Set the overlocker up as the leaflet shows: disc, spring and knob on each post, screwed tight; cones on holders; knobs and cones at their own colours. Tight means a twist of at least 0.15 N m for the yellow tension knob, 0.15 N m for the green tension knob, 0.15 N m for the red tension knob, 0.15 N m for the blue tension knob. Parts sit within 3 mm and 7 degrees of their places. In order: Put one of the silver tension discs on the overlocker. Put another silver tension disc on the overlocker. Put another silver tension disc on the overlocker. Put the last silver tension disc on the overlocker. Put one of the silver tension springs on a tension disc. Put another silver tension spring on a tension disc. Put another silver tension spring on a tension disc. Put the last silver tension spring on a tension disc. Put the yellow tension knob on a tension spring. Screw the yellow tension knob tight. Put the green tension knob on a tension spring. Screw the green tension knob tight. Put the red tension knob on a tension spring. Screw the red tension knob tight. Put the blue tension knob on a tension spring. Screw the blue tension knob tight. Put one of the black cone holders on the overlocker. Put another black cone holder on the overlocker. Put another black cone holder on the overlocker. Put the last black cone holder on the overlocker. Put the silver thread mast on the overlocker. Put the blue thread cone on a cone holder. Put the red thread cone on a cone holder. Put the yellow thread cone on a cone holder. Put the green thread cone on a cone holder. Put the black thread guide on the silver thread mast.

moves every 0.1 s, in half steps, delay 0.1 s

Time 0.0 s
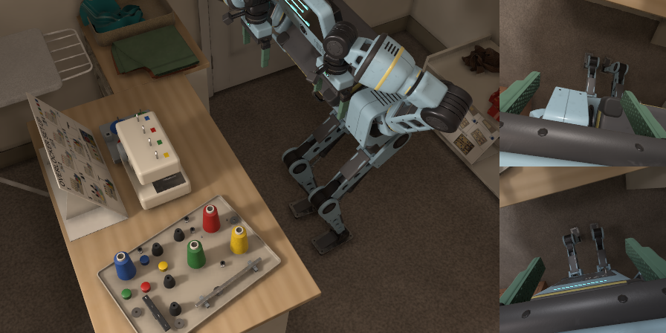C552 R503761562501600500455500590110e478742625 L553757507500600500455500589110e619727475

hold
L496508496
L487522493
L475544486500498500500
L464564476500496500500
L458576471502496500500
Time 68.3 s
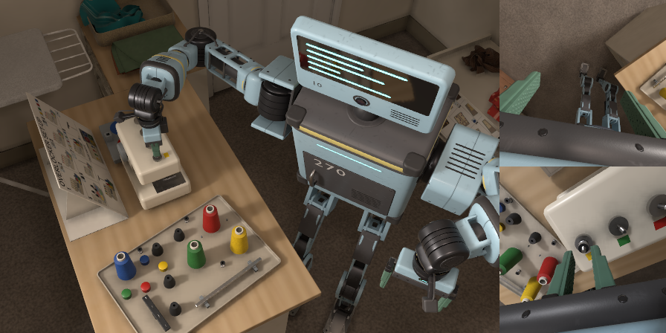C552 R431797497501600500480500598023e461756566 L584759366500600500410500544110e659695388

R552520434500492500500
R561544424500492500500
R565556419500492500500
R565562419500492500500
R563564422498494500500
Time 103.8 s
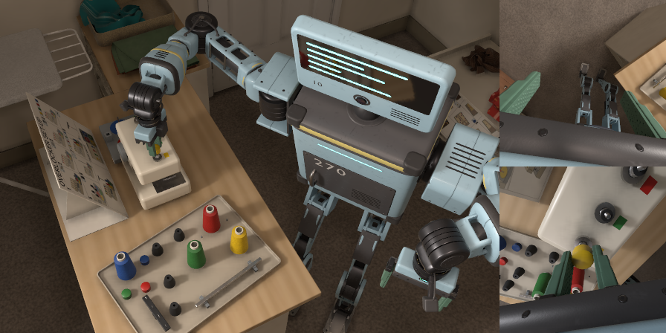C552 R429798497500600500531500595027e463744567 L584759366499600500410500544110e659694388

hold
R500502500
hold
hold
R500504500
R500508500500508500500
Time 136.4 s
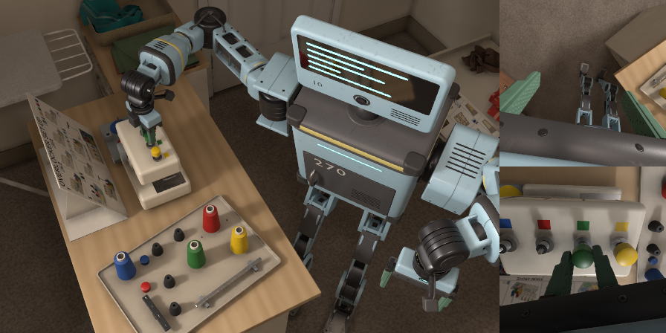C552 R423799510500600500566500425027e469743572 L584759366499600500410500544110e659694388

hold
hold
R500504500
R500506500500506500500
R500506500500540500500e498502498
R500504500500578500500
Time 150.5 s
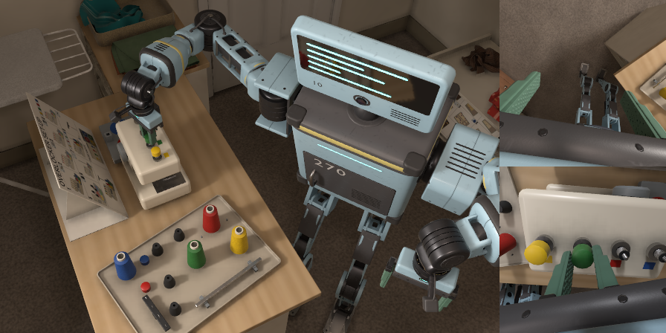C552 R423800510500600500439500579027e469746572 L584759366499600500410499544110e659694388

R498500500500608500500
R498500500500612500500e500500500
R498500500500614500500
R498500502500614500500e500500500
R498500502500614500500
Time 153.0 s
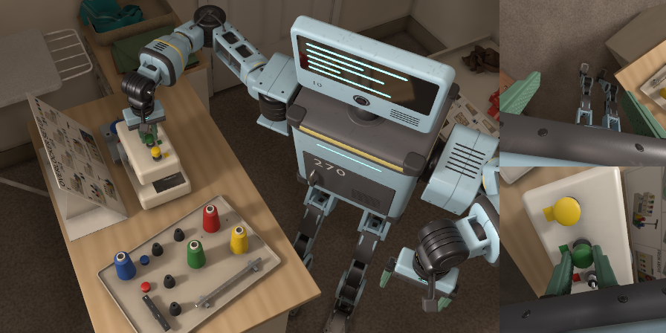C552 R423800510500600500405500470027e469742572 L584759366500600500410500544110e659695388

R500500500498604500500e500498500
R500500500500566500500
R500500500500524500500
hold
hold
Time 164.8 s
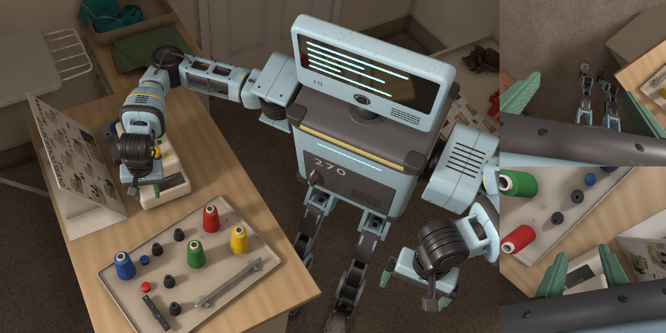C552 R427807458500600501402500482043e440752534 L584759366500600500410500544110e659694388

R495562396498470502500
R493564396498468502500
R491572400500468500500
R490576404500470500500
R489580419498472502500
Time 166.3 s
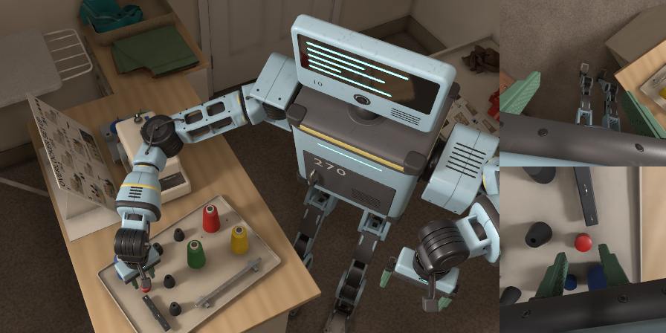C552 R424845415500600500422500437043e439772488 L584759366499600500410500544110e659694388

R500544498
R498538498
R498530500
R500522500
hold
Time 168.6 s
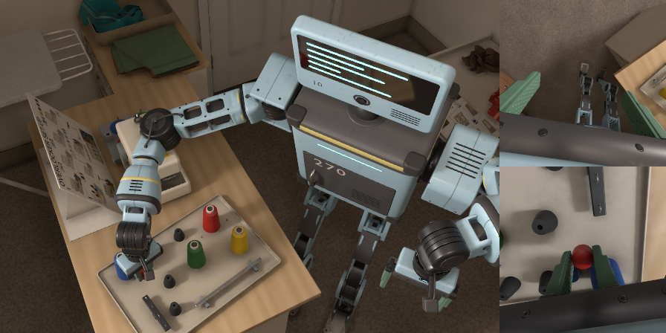C552 R425840420499600500428499431027e437768495 L584759366499600500410499544110e659694388

R502412584502456498500
R498416590502454500500
R496422594502454500500
R496426596502454500500
R495430601500454500500
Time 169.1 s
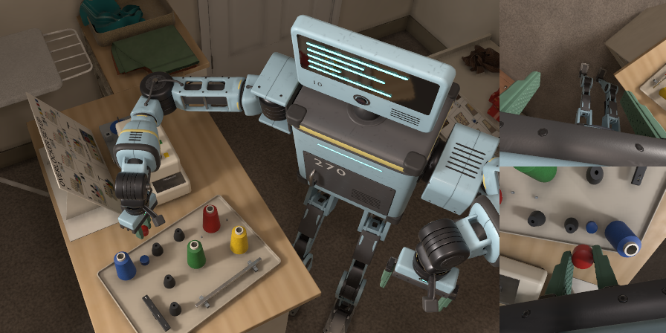C552 R425817443499600500459500409027e436757519 L584759366499600500410499544110e659694388

R493434603500454498500
R493438607502454498500
R491442609502454500500
R489448609502454500500
R489452611502454500500e554484583
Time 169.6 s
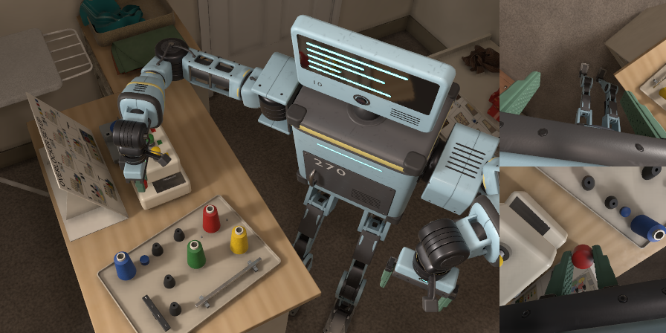C552 R423798473500600500505500400027e447746550 L584759366499600500410499544110e659694388

R488458613500456500500e559488578
R486464615500456500500
R486474619502454500500
R486482617502454500500
R485502609502458500500e561498550
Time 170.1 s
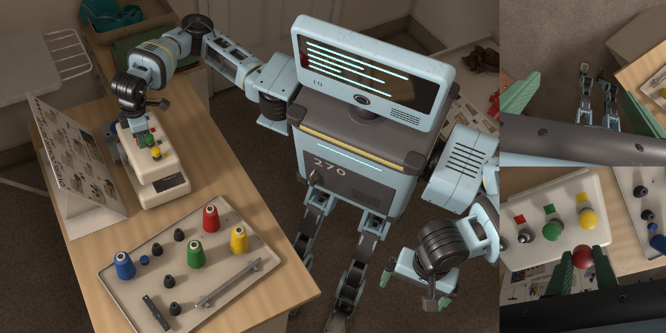C552 R420789501500600500542500409027e461743566 L584759366499600500410499544110e659694388

R486520597500464500500e553502539
R488534565500474500500e536506526
R494538534500484500500
R497526512502492500500
hold
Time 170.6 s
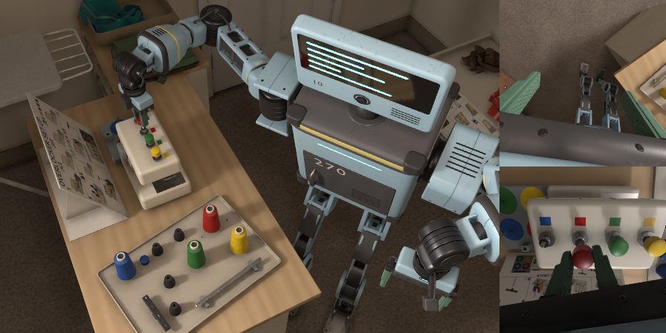C552 R417794522500600499566499425027e473743575 L584758366499600500410499544110e659694388

hold
R500500500
R500502500
R500506500
R502512500
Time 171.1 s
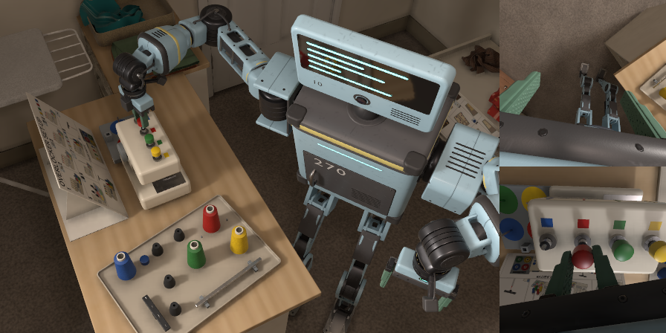C552 R416796523500600500567500425027e473743575 L584759366499600500410500544110e659694388

R502512500
R500512500
R500510500
R500508500
R500504500
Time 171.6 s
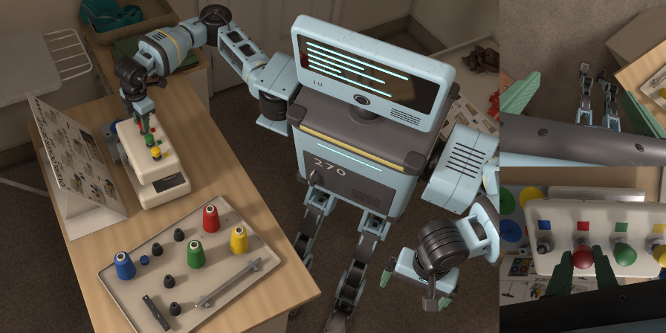C552 R417799523500600500567500425027e473743575 L584759366499600500410500544110e659694388

hold
hold
R500504500
R500508500500508500500
R500506500500544500500e502504502
R500502500498582500500
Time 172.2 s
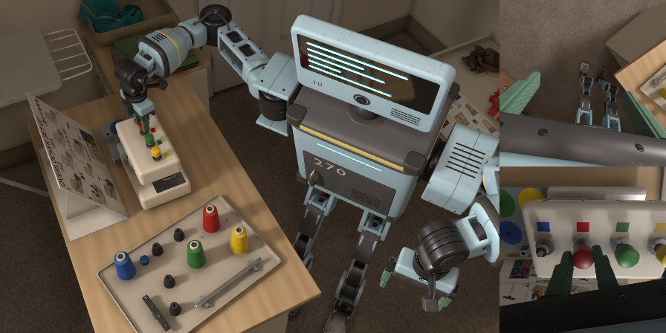C552 R417800523500600501562500421027e473743575 L584759366499600500410500544110e659694388

R500502500498602500500e502500502
R500502500498608500500
R500502500498608500500e502494500
R500502500498608498500
R500502500498606498500e500500500
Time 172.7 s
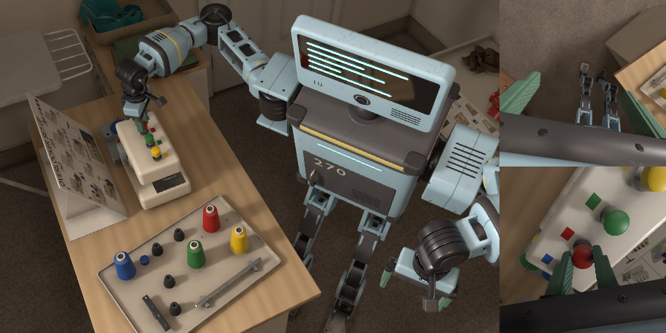C552 R417800523500600500463500407027e474742575 L584759366500600500410500544110e659695388

R500502500498606500500
R500502500498608500500e500498500
R500500500498608500500
R500500500498608500500e502496500
R500500500500606500500
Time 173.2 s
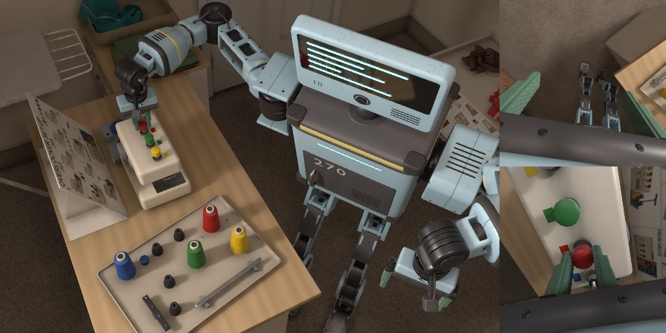C552 R417800523500600500404500471027e474741575 L584759366499600500410500544110e659694388

R500500500500606500500e500498500
R500500500498600500500
R500500500500564500500
hold
hold
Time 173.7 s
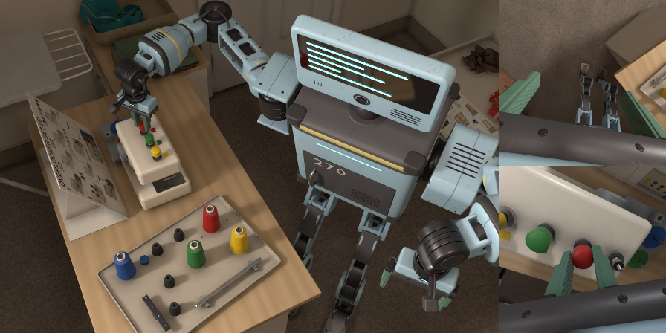C552 R417800523500600500411500546027e474740575 L584759366499600500410499544110e659694388

hold
R500500500500500500515
R500500500500500500509
hold
hold
R500500500500476500500e500508500
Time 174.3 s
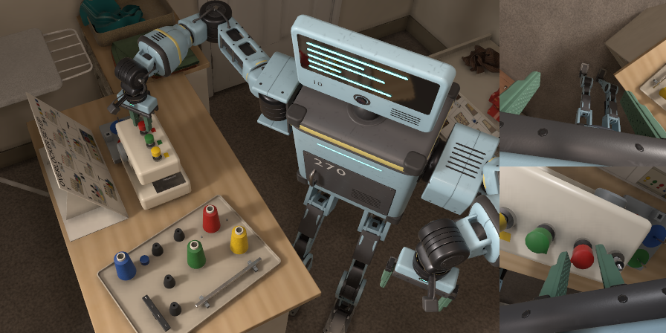C552 R417800523500600500411499546036e474740575 L584759366499600500410500544110e659694388

R500500500500432500500
R500500500500400500500e500508502
R500500500500390500500
R500500500500388500500e498506500
R500500500502388500500
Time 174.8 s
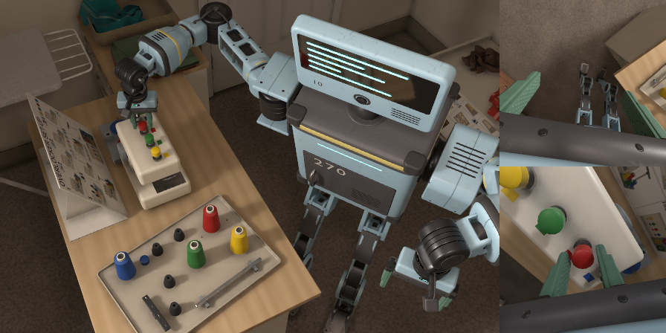C552 R417800523500600500403500475036e474741575 L584758366499600500410499544110e659694388

R500500500500388502500e500506500
R500500500500390502500
R500500500500390502500e500508500
R500500500502388500500
R500500500502388500500e500506500
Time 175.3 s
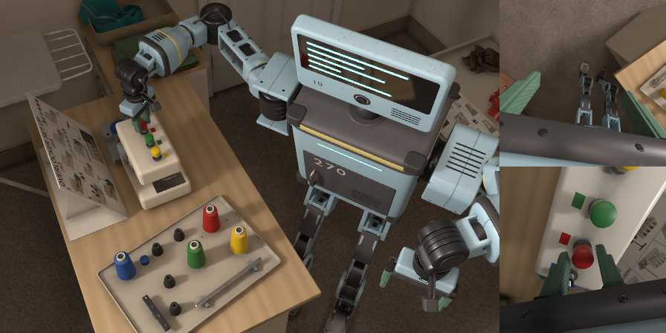C552 R417800523500600500463500407036e474742575 L584759366499600500410500544110e659694388

R500500500500388500500
R500500500500390500500e500508502
R500498500500390502500
R500500500500388502500e502506502
R500502502502388500500
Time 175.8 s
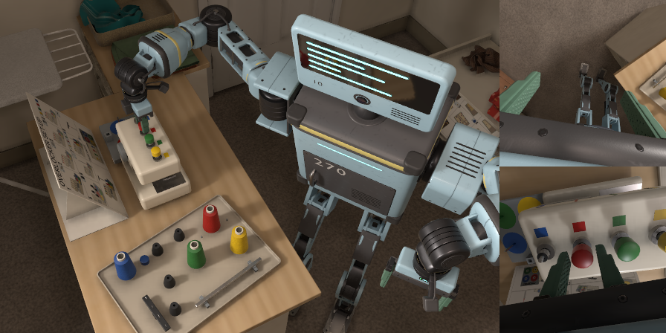C552 R417800523500600500561500420036e473744575 L584758366499600500410499544110e659694388

R500500500500388500500e500506500
R500498500500388500500
R500500500500390500500e500506500
R500500500500390500500
R500500500500388500500e500506500
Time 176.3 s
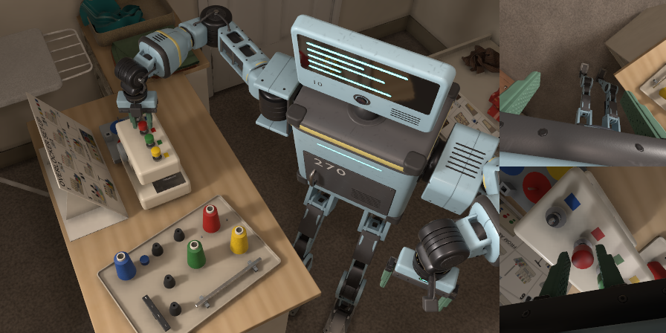C552 R417800523500600500599500511036e474745575 L584759366499600500410500544110e659694388

R500498500500388502500
R500500500500388502500e500504500
R500500500502390500500
R500500500502390500500e496504498
R500500500500388500500
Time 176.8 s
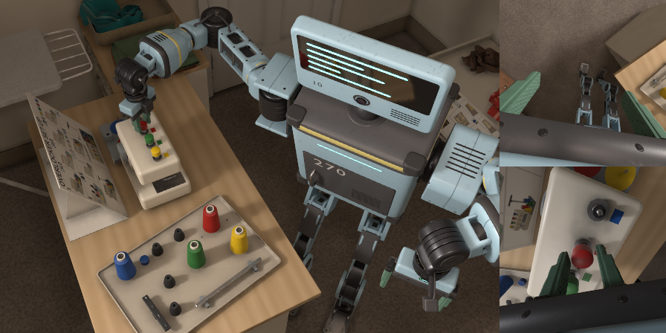C552 R417800523500600500541500591036e474745575 L584759366499600500410499544110e659694388

R500500500500388500500e500506500
R500500500502390502500
R500500500500414502500
R500498500500456500500
R500500500
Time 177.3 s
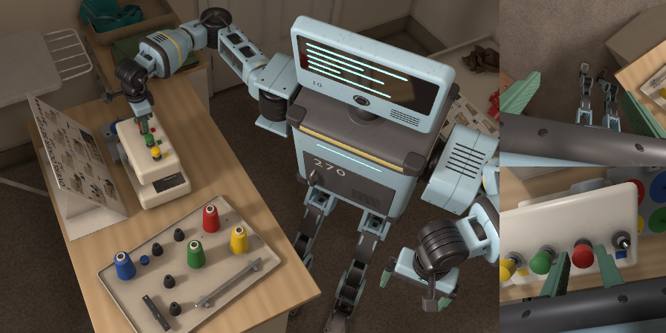C552 R417800523500600500448500586036e474746575 L584759366499600500410500544110e659694388

hold
R500500500500502500492
hold
R500500500500500500492
hold
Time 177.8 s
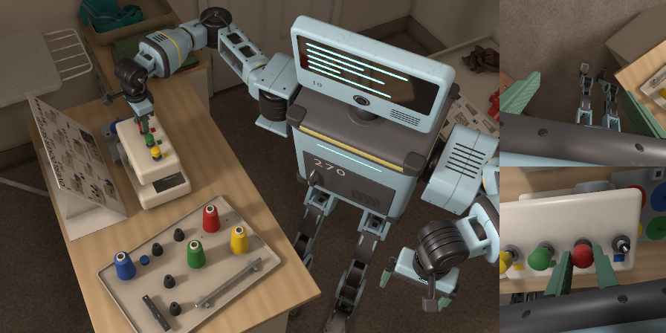C552 R417800523500600500444500583028e473746575 L584759366499600500410500544110e659694388

R500500500500500500492
hold
R500500500500526500500e498508500
R500500500500568500500
R500500500500600500500e500500500
R500500500500610500500
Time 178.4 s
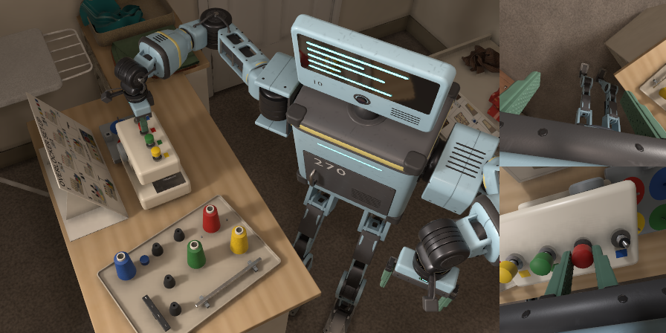C552 R417800523500600500474500596027e473746575 L584758366499600500410500544110e659694388

R500500500498612500500e502498500
R500500500498612500500
R500500500498610500500e500500500
R500500500498610500500
R500500500498612500500e500500500
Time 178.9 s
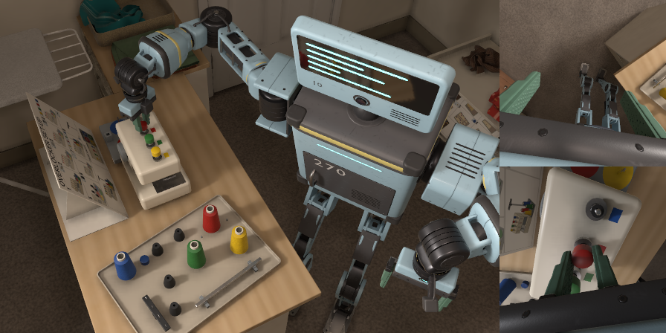C552 R417800523500600500562500579027e473745575 L584758366499600500410499544110e659694388

R500500500498612500500
R500500500498612500500e500500500
R500500500498612500500
R500500500498610500500e500498500
R500500500498610500500
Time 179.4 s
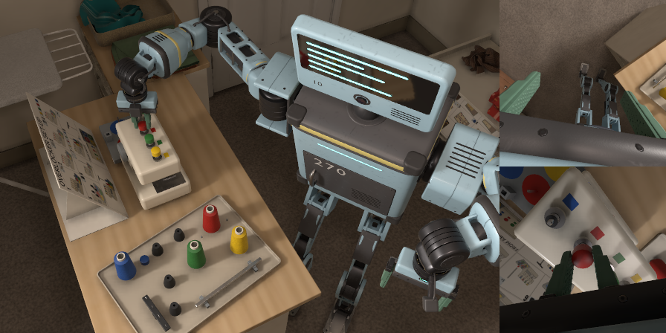C552 R417800523500600500597500477027e473744575 L584758366499600500410500544110e659694388

R500500500500612500500e500498500
R500500500500612498500
R500500500498612498500e500498500
R500500500498612500500
R500500500498612500500e502496500
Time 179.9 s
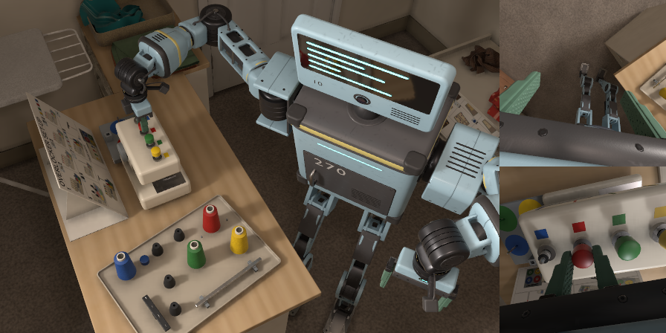C552 R417800523500600500539500408027e473743575 L584759366499600500410500544110e659694388

R500502500498610498500
R500502500498610498500e500500500
R500502500498612500500
R500502500498612500500e500500500
R500502500498612500500
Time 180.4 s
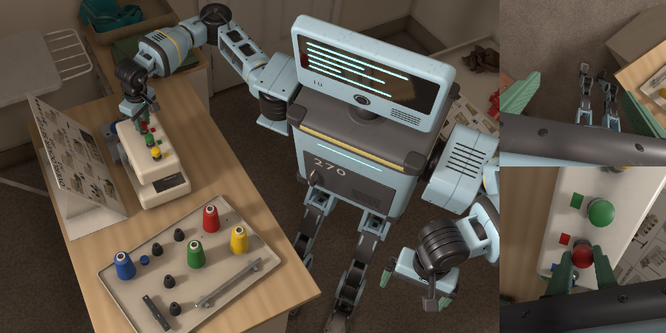C552 R417800523500600500441500419027e474742575 L584758366499600500410499544110e659694388

R500502500498612500500e502496500
R500502500498612500500
R500502500498610500500e500498500
R500502500498612500500
R500502500500586500500e500500500
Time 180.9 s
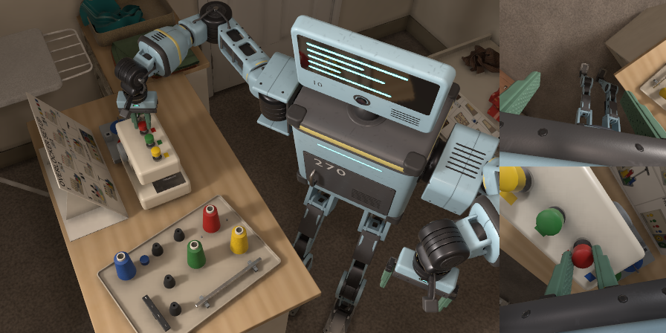C552 R417800523500600500400500509027e474741575 L584759366499600500410499544110e659694388

R500502500500544498500
hold
hold
hold
R500500500500498500514
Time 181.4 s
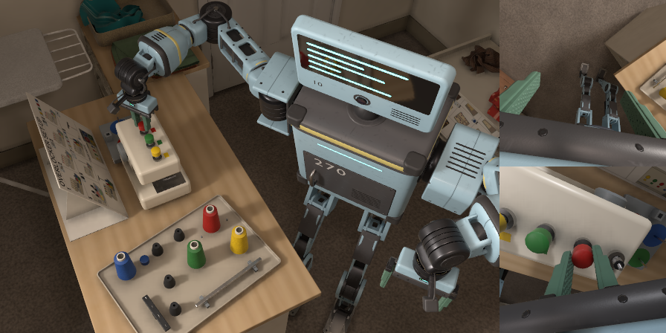C552 R417800523500600500412500547027e474741575 L584759366499600500410499544110e659694388

R500500500500498500509
hold
hold
R500500500500478500500
R500500500500436500500
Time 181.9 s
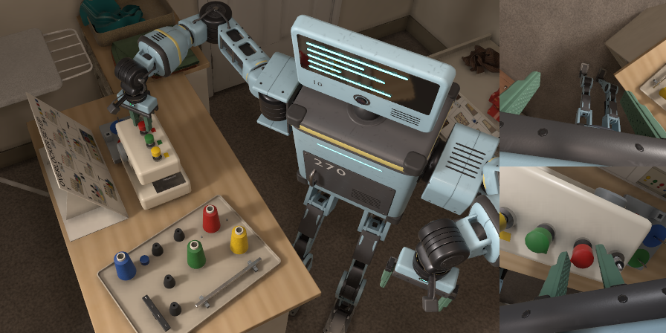C552 R417800523500600500409500541036e474741575 L584759366499600500410500544110e659694388

R500500500500406500500e500506500
R500500500500396500500
R500500500500396500500e498510500
R500500500500396502500
R500500500500396502500
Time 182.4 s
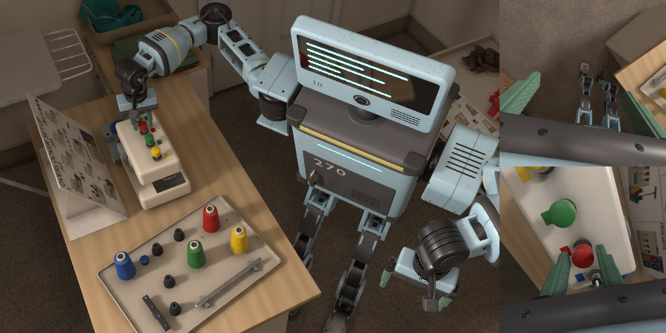C552 R417800523500600500408500461036e474742575 L584758366499600500410499544110e659694388

R500500500502396500500e498508500
R500500498502396500500
R500502500500396502500
R500500502500396500500e502504502
R500500500500396500500
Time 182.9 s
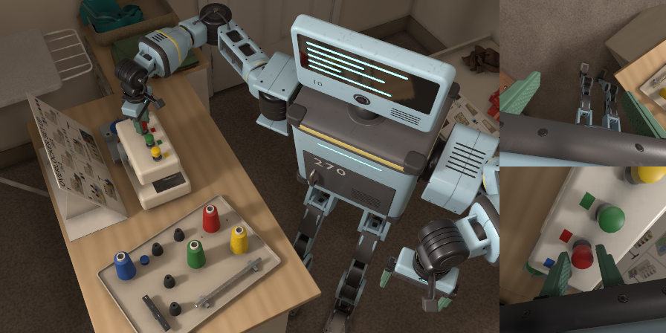C552 R417800523500600500480500402036e474742575 L584759366499600500410500544110e659694388

R500500498500394500500e500506500
R500500500500394502500
R500500502500396502500e502506502
R500500502500396500500
R500500500502396500500e498506500
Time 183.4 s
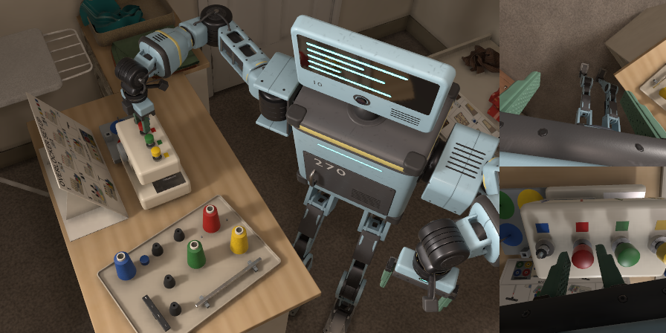C552 R417800523500600500570500428036e474744575 L584758366499600500410499544110e659694388

R500500498502396500500
R500500498500396500500e500506500
R500500500500396500500
R500500502500418500500
R500500500500460500500
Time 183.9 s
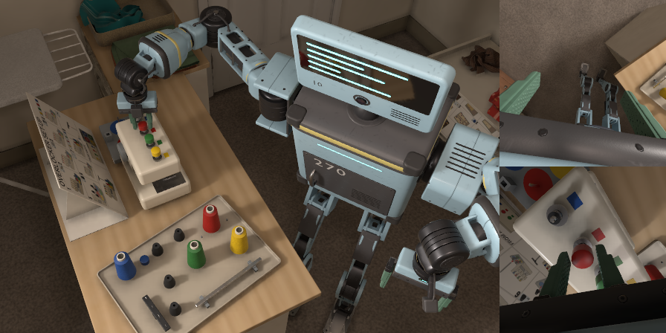C552 R417800523500600500599500515036e473745575 L584759366500600500410500544110e659694388

R500500500500490500500
hold
R500500500500500500492
hold
R500500500500500500492
